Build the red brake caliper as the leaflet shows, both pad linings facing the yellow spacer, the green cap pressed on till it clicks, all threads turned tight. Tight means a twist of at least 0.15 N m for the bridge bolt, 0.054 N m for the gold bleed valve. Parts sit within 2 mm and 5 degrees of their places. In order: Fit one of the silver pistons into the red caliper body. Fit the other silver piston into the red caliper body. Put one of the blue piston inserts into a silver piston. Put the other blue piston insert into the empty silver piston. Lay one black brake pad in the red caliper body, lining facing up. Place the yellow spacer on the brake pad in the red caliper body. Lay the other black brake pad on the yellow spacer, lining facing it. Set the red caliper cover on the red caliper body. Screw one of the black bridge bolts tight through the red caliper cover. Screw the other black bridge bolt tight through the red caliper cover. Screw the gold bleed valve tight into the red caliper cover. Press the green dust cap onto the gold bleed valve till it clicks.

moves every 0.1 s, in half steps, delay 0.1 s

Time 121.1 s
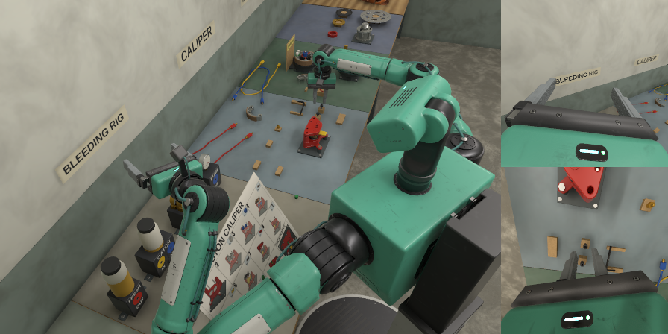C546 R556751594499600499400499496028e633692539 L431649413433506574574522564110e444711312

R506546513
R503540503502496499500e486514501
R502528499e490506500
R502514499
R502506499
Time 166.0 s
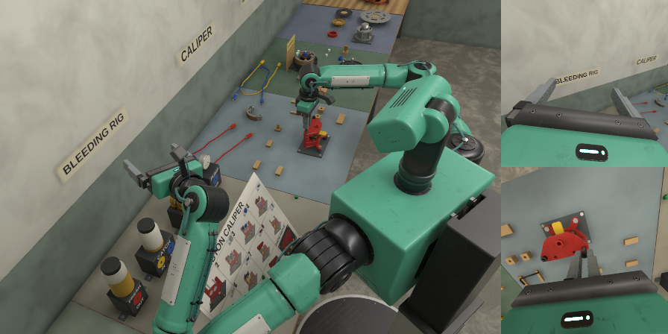C546 R538743545500600497452498412011e631690539 L430649413433506574574522564110e444712312

R503508497
R504510499
R503510500
R502510499
R502510499
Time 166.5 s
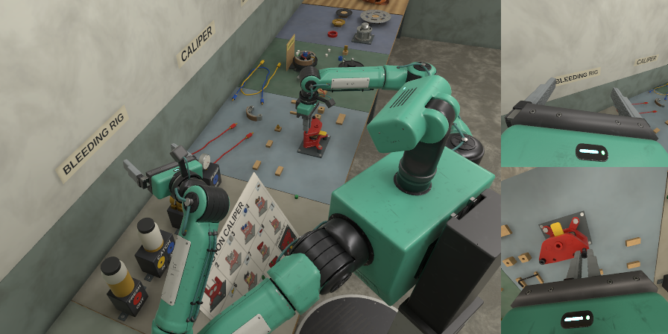C546 R538745545500600498452498412011e631691539 L431649413433506574574522564110e444711312

R502510499
R502508499
R502508499
R503510500
R503508500
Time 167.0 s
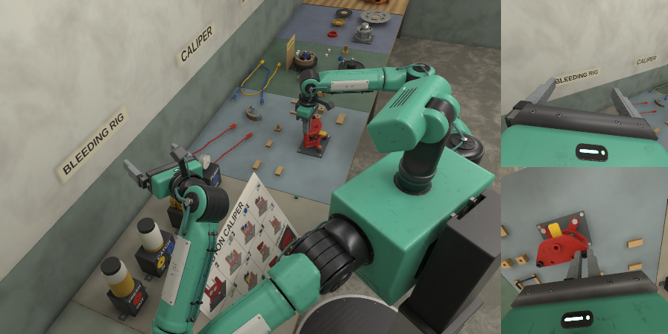C546 R538748545500600498452498412011e631692539 L431648413433506574574522564110e444711312

R502498499
hold
hold
hold
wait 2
R503498500503548500500
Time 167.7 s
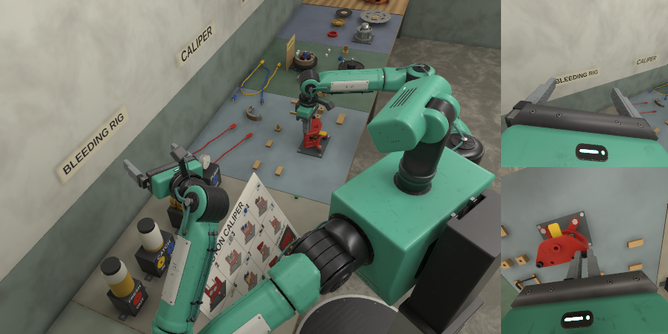C546 R538748545500600498452498412011e631692539 L431649413433506574574522564110e444711312

R503498500506598501500
R503498500504620499500
R503498500502622499500
R502498499500620500500
R502498499500620500500e493498501
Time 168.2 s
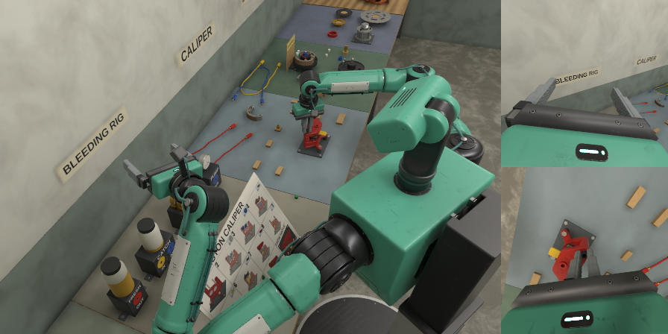C546 R538748545500600500400500493011e631693539 L430649413433506574574522564110e444711312

R502498499500620500500
R502498499500620500500
R502498499500622500500
R502498499500622500500
R502498499500622500500
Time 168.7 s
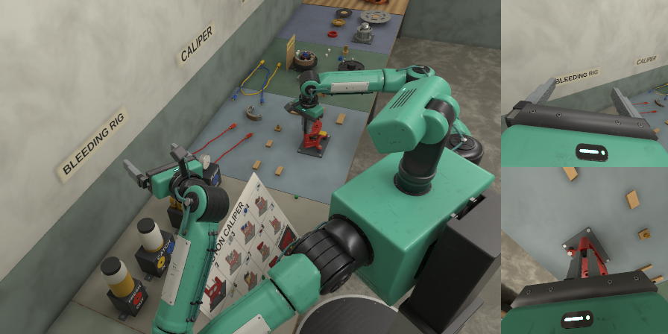C546 R538748545501600500450500586011e631694539 L431648413433506574574522564110e444711312

R500498500500620500500e500498500
R500498500500622500500
R500498500500622500500
R500498500500622500500
R500498500501620502500
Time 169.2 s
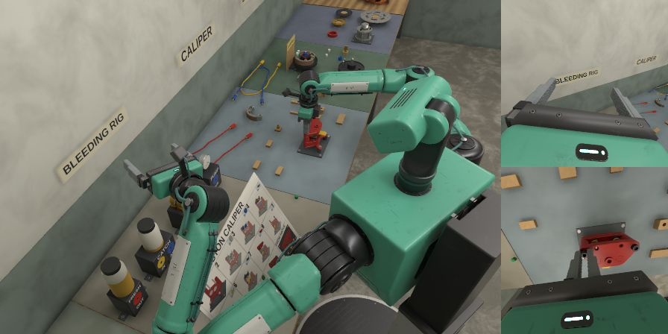C546 R538748545501600499555500584011e631694539 L431648413433506574574522564110e444711312

R500498500501622502500
R500498500500622500500e497502500
R500498500500622500500
R500498500500620500500
R501498502500620500500
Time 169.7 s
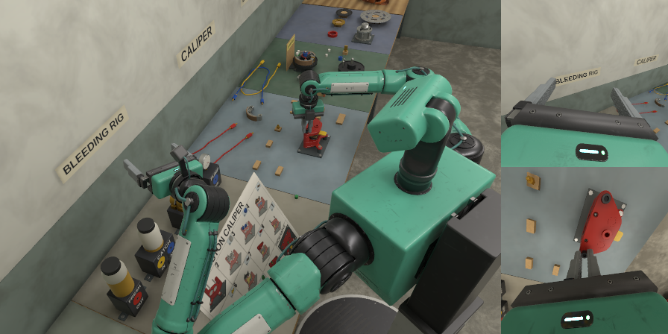C546 R538748545500600499599500488011e631695539 L431649413433506574574522564110e444712312

R501498502500620500500e500500500
R500498500502622499500
R500498500502614499500
R500498500500572500500
hold
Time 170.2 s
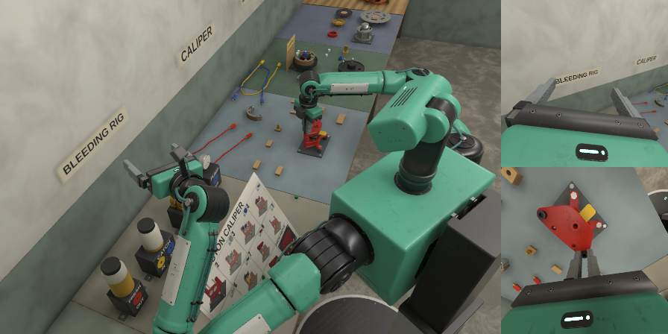C546 R538748545500600500549500413011e631696539 L431649413433506574574522564110e444712312

R500498500501504502500
hold
hold
R500498500500500500511
hold
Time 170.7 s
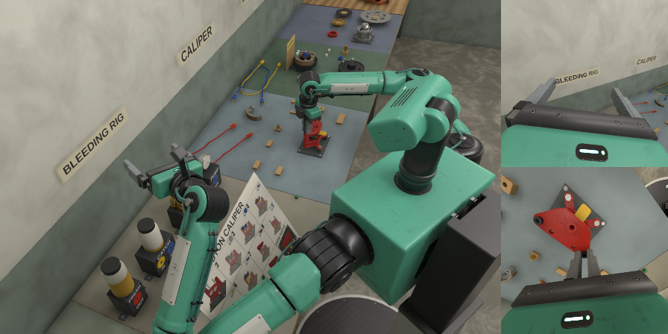C546 R538748545500600500544500410011e631696539 L431648413433506574574522564110e444712312

hold
hold
R504498499500490503500
R504498499500450503500
R504498499500406500500
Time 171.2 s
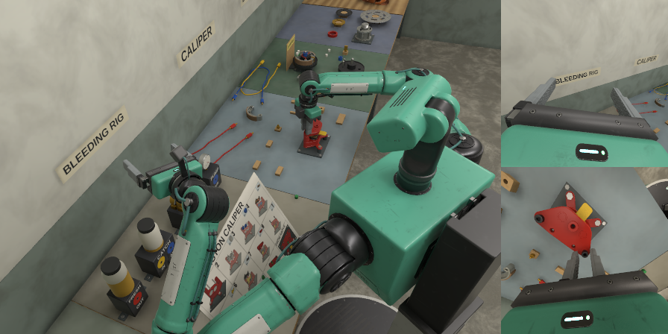C546 R537748545499600500557500418022e631696539 L431649413433506574574522564110e444712312

R502498499500384500500
R502498499500380500500e496494501
R502498499500380500500
R504498499500380500500
R504500499500378500500
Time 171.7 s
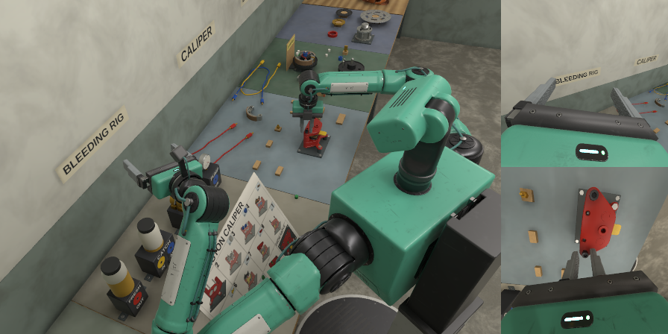C546 R537748545501600499599500512022e631695539 L430649413433506574574522564110e444712312

R503498500501378502500e496492501
R502498499501380502500
R502496499500380500500
R503498500500378500500
R503498500500378500500
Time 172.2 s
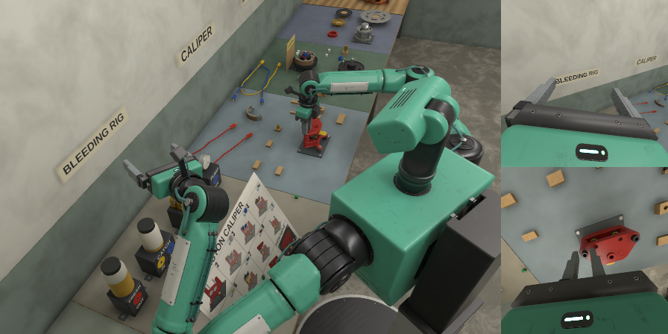C546 R537748545501600500533500594022e631694539 L430648413433506574574522564110e444711312

R504500499500378500500
R502498499500380500500e500496500
R502498499500380500500
R502498499500380500500
R502500499498380501500
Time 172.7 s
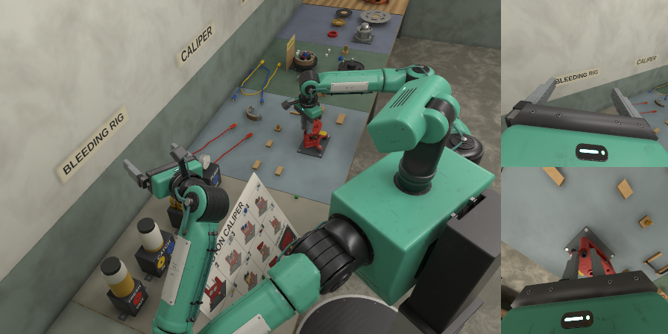C546 R538748545501600501430500572022e631693539 L431649413433506574574522564110e444712312

R503498500498380501500e500496500
R503498500500378500500
R502496499500380500500
R502498499500380500500
R503498500500378500500
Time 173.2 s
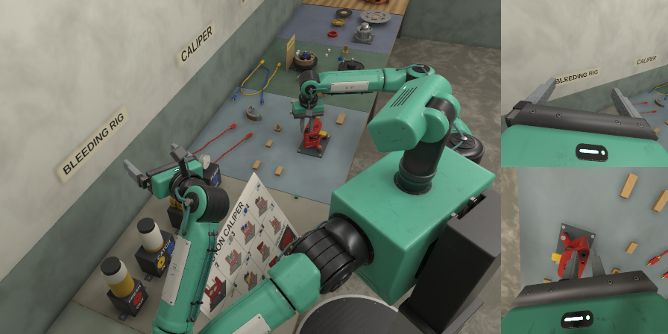C546 R537748545500600500405500470022e631693539 L431649413433506574574522564110e444712312

R504498499500378500500
R503498497500388500500e500496500
R502498499500428500500
hold
R502498499500496500500
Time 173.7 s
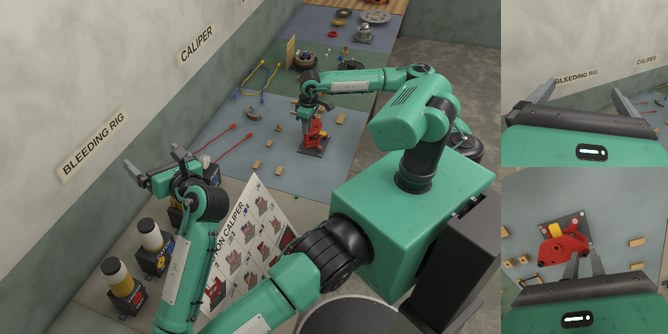C546 R538748545500600500452500412022e631692539 L431649413433506574574522564110e444712312

hold
R503498500501500502478
hold
hold
hold
R503498497500508500500
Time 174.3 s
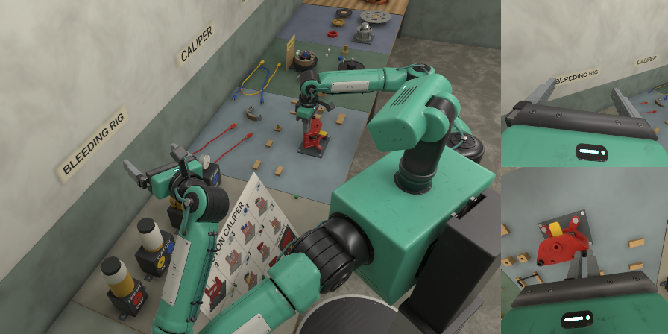C546 R537748545500600500453500412010e631692539 L430649413433506574574522564110e444712312

R503500497500550500500
R503500497500594500500
R503500497500616500500e493500501
R503500497498620501500
R503500497498620501500
